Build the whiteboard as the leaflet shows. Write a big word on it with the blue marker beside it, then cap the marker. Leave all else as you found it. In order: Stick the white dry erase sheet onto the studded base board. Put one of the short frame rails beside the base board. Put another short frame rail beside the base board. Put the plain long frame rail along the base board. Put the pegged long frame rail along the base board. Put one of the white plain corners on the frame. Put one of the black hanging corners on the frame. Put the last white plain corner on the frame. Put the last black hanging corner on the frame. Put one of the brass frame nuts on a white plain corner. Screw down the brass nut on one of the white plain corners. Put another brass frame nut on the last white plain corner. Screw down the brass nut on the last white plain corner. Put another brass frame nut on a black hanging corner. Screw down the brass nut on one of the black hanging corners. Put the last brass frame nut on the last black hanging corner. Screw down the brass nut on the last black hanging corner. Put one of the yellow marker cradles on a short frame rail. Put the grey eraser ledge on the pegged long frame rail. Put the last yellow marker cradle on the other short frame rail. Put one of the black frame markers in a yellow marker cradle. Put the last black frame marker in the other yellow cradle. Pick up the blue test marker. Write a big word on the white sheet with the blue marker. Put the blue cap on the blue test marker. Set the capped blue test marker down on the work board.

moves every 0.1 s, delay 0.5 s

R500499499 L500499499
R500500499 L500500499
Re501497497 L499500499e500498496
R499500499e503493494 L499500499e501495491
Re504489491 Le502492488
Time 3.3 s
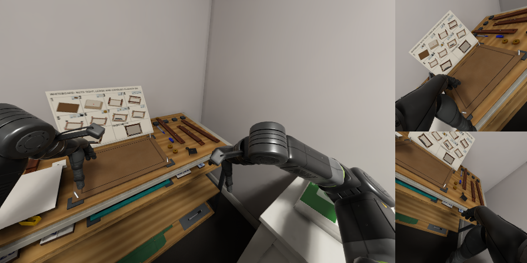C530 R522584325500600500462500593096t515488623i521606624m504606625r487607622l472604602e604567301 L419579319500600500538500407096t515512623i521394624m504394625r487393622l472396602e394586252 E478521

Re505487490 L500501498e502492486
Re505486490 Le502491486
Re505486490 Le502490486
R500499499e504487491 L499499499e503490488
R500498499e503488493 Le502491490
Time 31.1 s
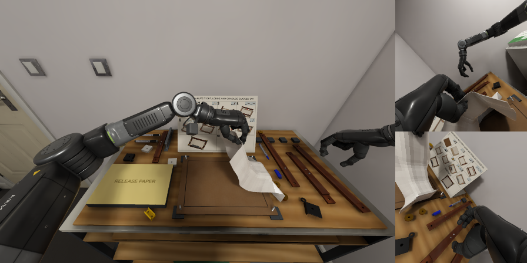C536 R616584327500600500456500590040t515519625i524574626m506574625r490540566l478539560e634556232 L533569332550587500413550501000t516464622i523454623m506456623r490457556l478459551e420559303 E500530

L497499499
L495499499
L493499499
L493499499
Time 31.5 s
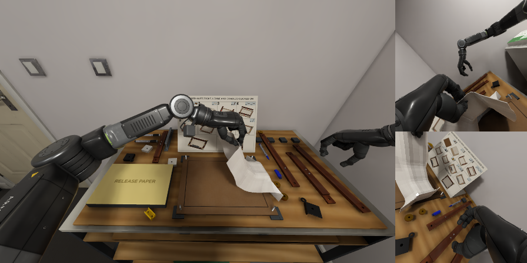C536 R616584327500600500456500590040t515519625i524574626m506574625r490540566l478539560e634556232 L532570332550587500413550501000t516464622i523454623m506456623r490457556l478459551e419559302 E500530

hold
hold
hold
hold
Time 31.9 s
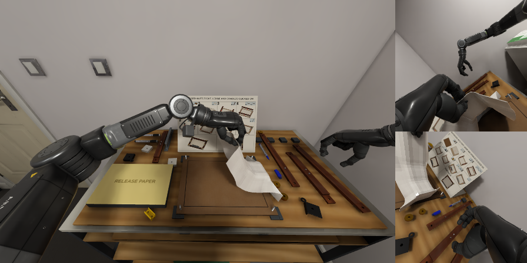C536 R616584327500600500456500590040t515519625i524574626m506574625r490540566l478539560e634556232 L531570332550587500413550501000t516464622i523454623m506456623r490457556l478459551e418559302 E500530

hold
L498500499
L496502499
L494505499
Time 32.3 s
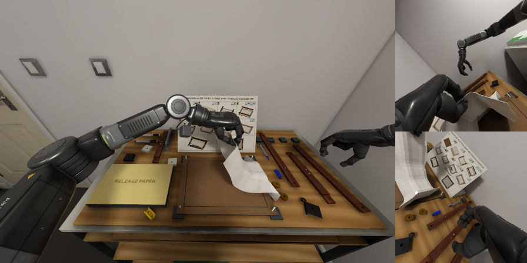C536 R616584327500600500456500590040t515519625i524574626m506574625r490540566l478539560e634556232 L530570332550587500413550501000t516464622i523454623m506456623r490457556l478459551e417560302 E500530

L493507499
L492509499
L491509499
L491509499
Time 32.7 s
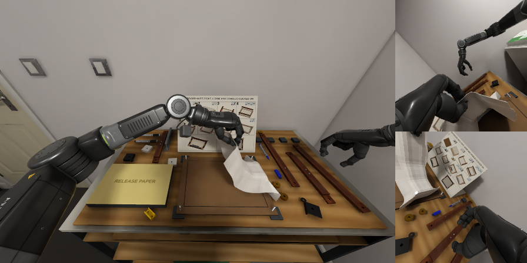C536 R616584327500600500456500590040t515519625i524574626m506574625r490540566l478539560e634556232 L529570332550587500413550501000t516464622i523454623m506456623r490457556l478459551e417560302 E500530

L491510499
L492510499
L493509499
L495506499
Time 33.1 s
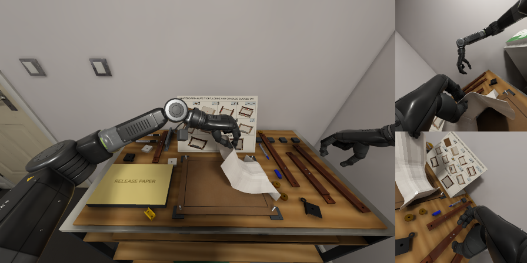C536 R616584327500600500456500590040t515519625i524574626m506574625r490540566l478539560e634556232 L527574332550587500413550501000t516464622i523454623m506456623r490457556l478459551e414563301 E500530

L496504499
L497501499
hold
hold
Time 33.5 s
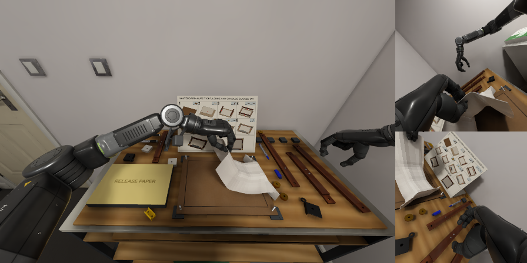C536 R616584327500600500456500590040t515519625i524574626m506574625r490540566l478539560e634556232 L524578332550587500413550501000t516464622i523454623m506456623r490457556l478459551e412566299 E500530

hold
L501497499
L502495499
L505491499
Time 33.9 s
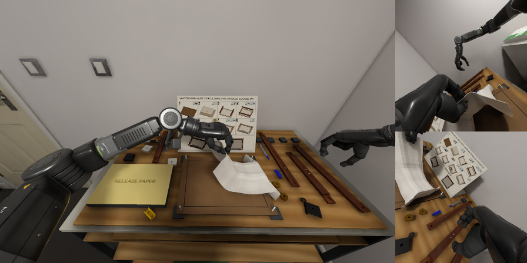C536 R616584327500600500456500590040t515519625i524574626m506574625r490540566l478539560e634556232 L523580332550587500413550501000t516464622i523454623m506456623r490457556l478459551e411567299 E500530

L508489498
L510486498
L510486499
L510486499
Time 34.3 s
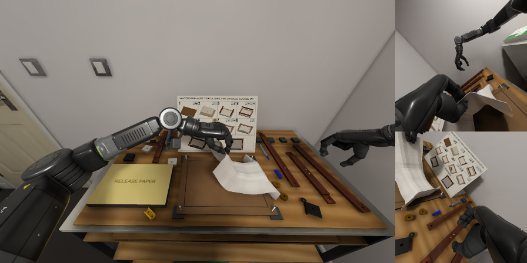C536 R616584327500600500456500590040t515519625i524574626m506574625r490540566l478539560e634556232 L523580332550587500413550501000t516464622i523454623m506456623r490457556l478459551e412567299 E500530

L511486499
L511486499
L511485499
L511485499
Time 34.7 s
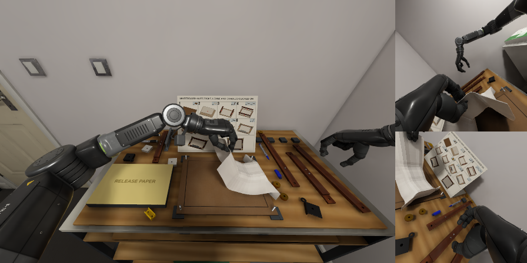C536 R616584327500600500456500590040t515519625i524574626m506574625r490540566l478539560e634556232 L527576332550587500413550501000t516464622i523454623m506456623r490457556l478459551e415564301 E500530

L511486498e512488503
L511487499e511487503
L511487498
L510488499
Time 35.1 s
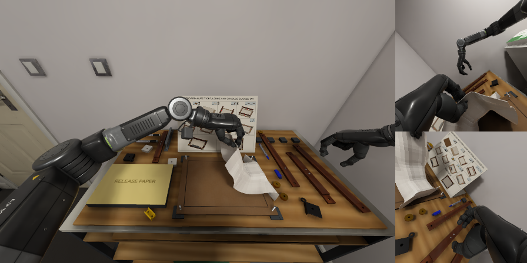C536 R616584327500600500456500590040t515519625i524574626m506574625r490540566l478539560e634556232 L532570332550587500413550501000t516464622i523454623m506456623r490457556l478459551e420560303 E500530

L510487499
L507490499t500470486i495516491m497519486
L504493499
hold
